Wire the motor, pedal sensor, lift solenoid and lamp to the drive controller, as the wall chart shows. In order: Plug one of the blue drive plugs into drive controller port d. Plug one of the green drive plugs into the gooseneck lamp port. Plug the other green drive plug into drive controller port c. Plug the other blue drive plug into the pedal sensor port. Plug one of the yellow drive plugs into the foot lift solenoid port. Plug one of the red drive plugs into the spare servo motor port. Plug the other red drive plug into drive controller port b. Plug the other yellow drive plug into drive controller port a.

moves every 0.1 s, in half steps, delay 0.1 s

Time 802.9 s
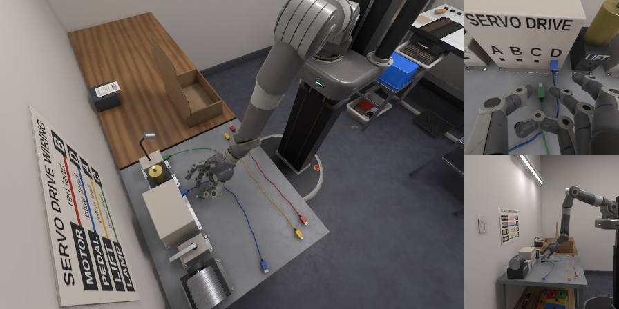C557 R473703339439571463449500586028t500473676i530566678m500525679r470475619e538558365

R506532502502522500500
R502526498502520500500
R500518498500512500500
R500512502
R500506502
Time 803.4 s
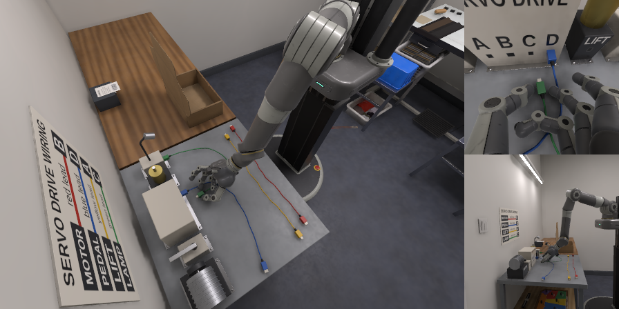C557 R474710339435571474463500593028t500473676i530566678m500525679r470475619e543565359

hold
hold
hold
hold
Rt500510500m500485496
Rm500483494
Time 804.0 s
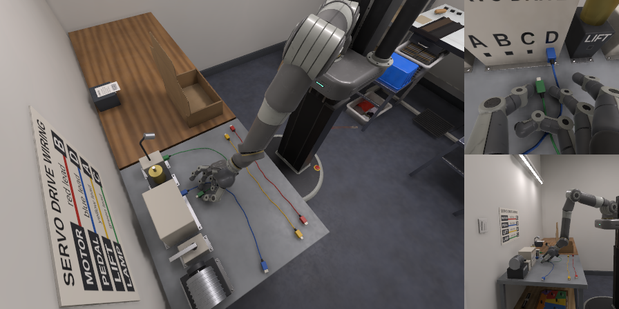C557 R474711339434571474463500593028t500473676i530566678m500525679r470475619e544566358

Rm500484494
Rt500508500m500484494
Rt500512498m500484493
Rt500517496m500484493
Rt500521493
